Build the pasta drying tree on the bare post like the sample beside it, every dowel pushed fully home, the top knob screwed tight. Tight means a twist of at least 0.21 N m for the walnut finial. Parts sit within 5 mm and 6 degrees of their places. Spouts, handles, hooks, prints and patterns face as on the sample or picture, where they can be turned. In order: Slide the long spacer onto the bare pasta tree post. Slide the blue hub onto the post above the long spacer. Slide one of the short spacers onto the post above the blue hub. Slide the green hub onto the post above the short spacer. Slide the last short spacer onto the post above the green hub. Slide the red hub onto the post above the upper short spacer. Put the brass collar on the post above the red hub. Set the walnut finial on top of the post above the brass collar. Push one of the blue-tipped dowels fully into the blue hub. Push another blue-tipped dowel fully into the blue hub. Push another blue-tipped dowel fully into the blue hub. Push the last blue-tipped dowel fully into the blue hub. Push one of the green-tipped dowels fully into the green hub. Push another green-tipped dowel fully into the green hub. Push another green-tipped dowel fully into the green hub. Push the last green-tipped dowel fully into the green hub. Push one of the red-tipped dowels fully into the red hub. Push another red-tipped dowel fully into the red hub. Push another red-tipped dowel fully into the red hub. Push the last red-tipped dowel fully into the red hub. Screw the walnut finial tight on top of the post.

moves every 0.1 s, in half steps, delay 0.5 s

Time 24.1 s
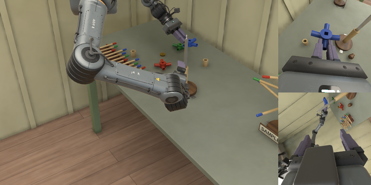C537 R533709558508518598467593486094e459651488 L556742689560554441430501429017e482649771

L479418418499518501500
L476436418504510504500
L477454422508500503500e553504482
L485482442507496502500
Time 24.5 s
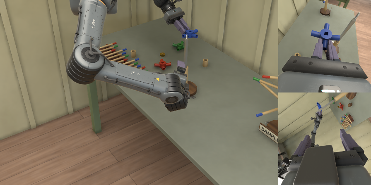C537 R533709558508518598467593486094e459651488 L554720673550551430419500442017e482643773

L493502465
L496506484
hold
L500502500501500501500
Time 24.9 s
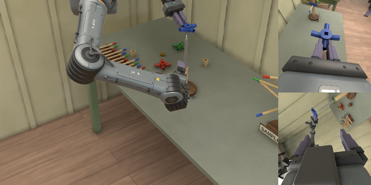C537 R533709558508518598467593486094e459651488 L548705653544554429415500448017e490643771

hold
L501498501
L500500503
L501510501
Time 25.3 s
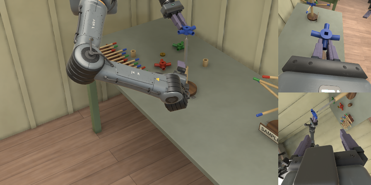C537 R533709559508518598467593486094e459651488 L548706650544555429415500447017e494645769

L503522500499498499500
L501528499
L500532500
L500534500
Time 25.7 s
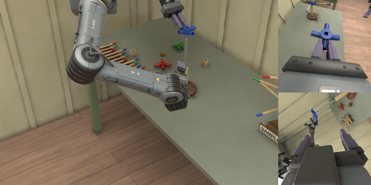C537 R533709558508518598467593486094e459651488 L548706650544556430415500447017e494645769

L500534500
L500542500
L500552500
L500568500501498499500
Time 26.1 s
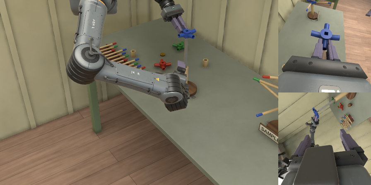C537 R533709558508518598467593486094e459651488 L548712650545555430416500446017e495648768

L501584501
L501592501
L501590501e515540472
L501580501
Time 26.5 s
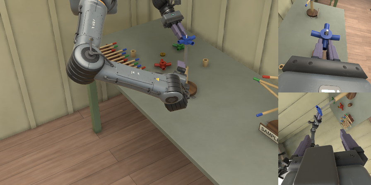C537 R533709559508518598467593486094e459651488 L548724650545555430416500446017e496653766

L500566500
L501546501
L501528501
L501512501
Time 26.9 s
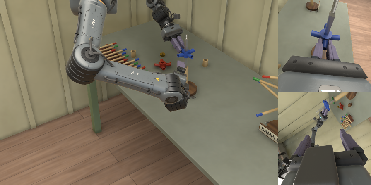C537 R533709558508518598467593486094e459651488 L548741650545555430416500446017e498662760

hold
hold
L501502501501500501535
L500502503
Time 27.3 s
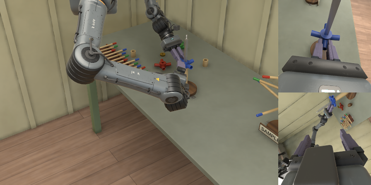C537 R533709558508518598467593486094e459651488 L548753650545555430416500446018e499668756

L500500503
hold
L500498503
L497496503
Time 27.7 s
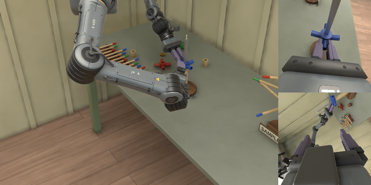C537 R533709558508518598467593486094e459651488 L548753650545555430416500446017e499668756

L494486508
L490476515
L486462522500498500500
L485460528499496499500
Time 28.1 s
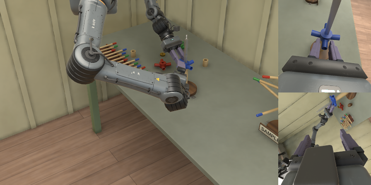C537 R533709558508518598467593486094e459651488 L548752650545556430416500446043e499668757

L497478528497492497500
L511502528497484497500
L529524541499474499500
L544540563497466500500
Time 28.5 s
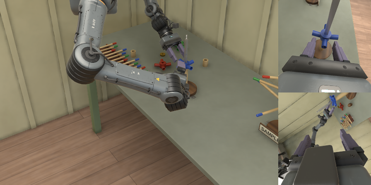C537 R533709558508518598467593486094e459651488 L546747654545556430416500446052e496664761

L553550580497460500500
L557556590499456501500
L557560590500456500500e500530483
L557564590499456499500
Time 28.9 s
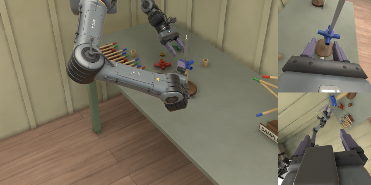C537 R533709558508518598467593486094e459651488 L548747661555554436424501436052e491663763

L557568587499454496500
L553572583499454496500
L550568569500460497500
L550562554501468496500
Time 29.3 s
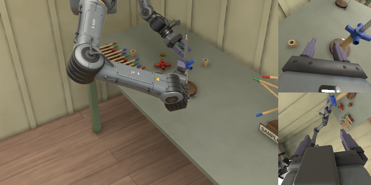C537 R533709559508518598467593486094e459651488 L560759680572553455447499415052e490668761

L542548532501480499500
L527530507500492500500
L514512500
L504504501
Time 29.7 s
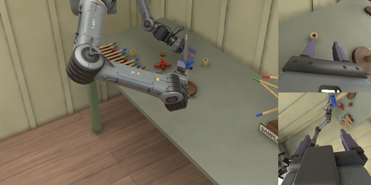C537 R533709558508518598467593486094e459651488 L572774698584551480477499403052e490679752

hold
hold
L509506497
L516510496
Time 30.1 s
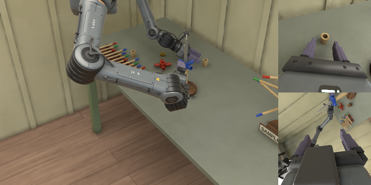C537 R533709558508518598467593486094e459651488 L579781702586550488486499401052e492685745

L523514495
L528516495
L530516493
L528516495
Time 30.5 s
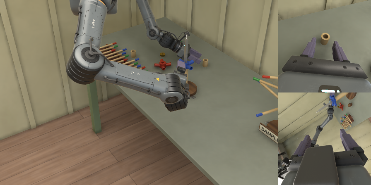C537 R533709559508518598467593486094e459651488 L580782702586550488486500401052e492686745

L523514498
L517512497
L510508499
hold
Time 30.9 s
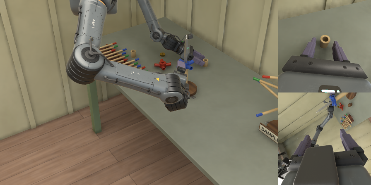C537 R533709558508518598467593486094e459651488 L585785701586550488486500401052e495689740

hold
hold
hold
L500500500500500500460
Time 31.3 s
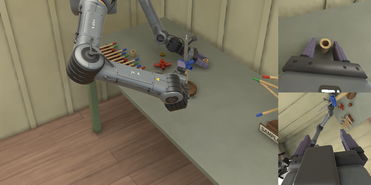C537 R533709558508518598467593486094e459651488 L590788700586550488486500401052e497691735

L500500500500500500460
L500500500500500500460
hold
L500500500500500500462
hold
L500496500
L500484500
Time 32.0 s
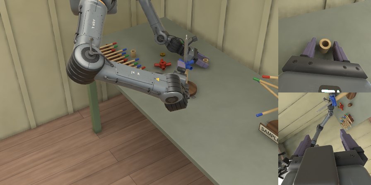C537 R533709558508518598467593486094e459651488 L590788700586550488486500401046e497691735

L499466499
L496442490500506500500
L490420479500516500500
L479408459500528500500e502432568
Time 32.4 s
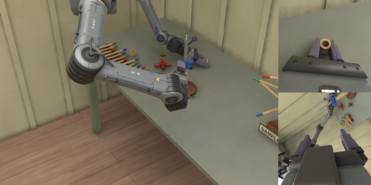C537 R533709558508518598467593486094e459651488 L589788700586550488486500401031e497690736

L468402442499538501500e503426564
L466402433499544501500
L464402432499546501500
L461402432496544501500
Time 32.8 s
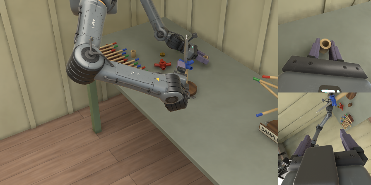C537 R533709558508518598467593486094e459651488 L588775698585550483481500402031e496683746

L461402432496544501500
L459402431499544501500
L457402430499542501500
L456406429497540503500
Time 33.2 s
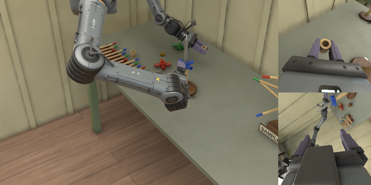C537 R533709558508518598467593486094e459651488 L582756686577551462456499410031e496667759

L453410429496538501500
L449412427496534501500e514464506
L447416426496530501500
L452426430497526500500
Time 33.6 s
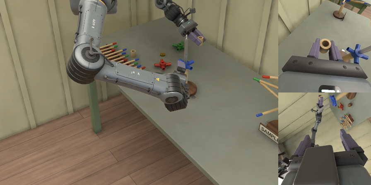C537 R533709558508518598467593486094e459651488 L572731669558550436427498432031e495654765

L456438437499522499500
L471462456501514496500
L486488474504506496500
L490510481504502496500
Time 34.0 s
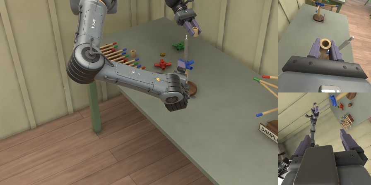C537 R533709558508518598467593486094e459651488 L562714655542549424414496450031e497647767

L493520484503500497500
L497516491
hold
L500500500
